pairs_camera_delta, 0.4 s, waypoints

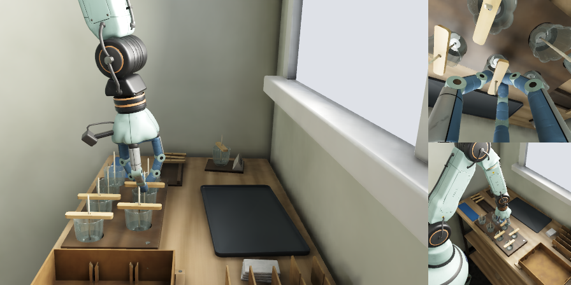R -140 77 901, 12 94 32, 0 -32 95, 14, tips 0 -21 147, 10 6 147, -7 11 148. Base. Camera 390, 4 -96 -26

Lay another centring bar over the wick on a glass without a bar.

position x=+0 y=+0 z=+0 grip=+3 thumb thumb_x=+0 thumb_y=-2 thumb_z=-1 index index_x=+2 index_y=+1 index_z=+0 middle middle_x=-3 middle_y=-2 middle_z=+0
